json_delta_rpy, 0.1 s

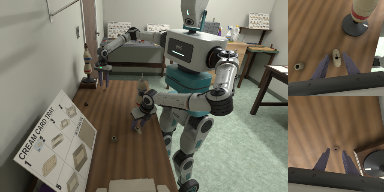R 425 -484 51, -1 0 -100, 60 -80 -1, 45. L 418 58 32, 2 -39 -92, -100 -5 0, 50. Base. Camera 821 744 667, -47 -74 -48, -86 50 7

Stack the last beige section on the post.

{"left": {"position": {"x": -0.1, "y": -0.1, "z": -4.1}}}
